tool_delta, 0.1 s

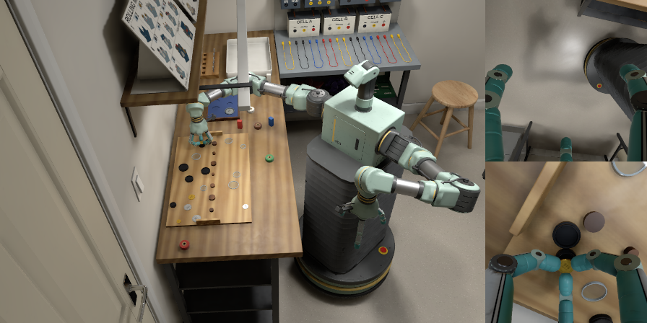R -294 1423 1568, 0 100 0, 14 0 -99, 16, tips 0 -16 132, 14 8 133, -14 8 133. L 330 1238 899, 0 100 0, -66 0 75, 142, tips 0 82 147, 71 -41 147, -71 -41 147. Base. Camera 1451, -5 71 71, 100 6 0

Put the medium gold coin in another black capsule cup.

R500500510500500500485t500503498i494497496m506497496 L500500500 B500500500
